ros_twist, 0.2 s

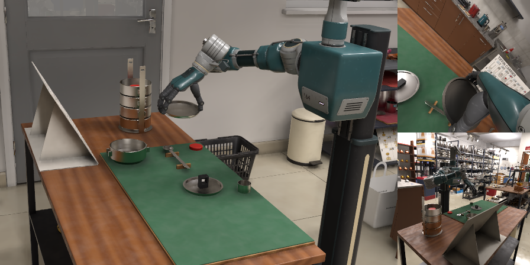R 470 -183 212, 1 -7 -100, 100 3 1, 96, tips 15 -17 120, 21 115 118, 3 115 120, -12 113 118, -28 109 99. Base. Camera 1129 1317 737, -41 -85 -34, -91 41 5

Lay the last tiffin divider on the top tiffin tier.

twist: {linear: {x: 0.004, y: -0.224, z: 0.095}, angular: {x: 0.04, y: -0.02, z: -0.06}}
gripper: {position: 0.096}
thumb: {thumb_x: 0.000, thumb_y: 0.000, thumb_z: 0.000}
index: {index_x: 0.000, index_y: 0.000, index_z: 0.000}
middle: {middle_x: 0.000, middle_y: 0.000, middle_z: 0.000}
ring: {ring_x: 0.000, ring_y: 0.000, ring_z: 0.000}
little: {little_x: 0.000, little_y: 0.000, little_z: 0.000}
cmd_vel: {linear: {x: 0.000, y: 0.000}, angular: {z: 0.00}}
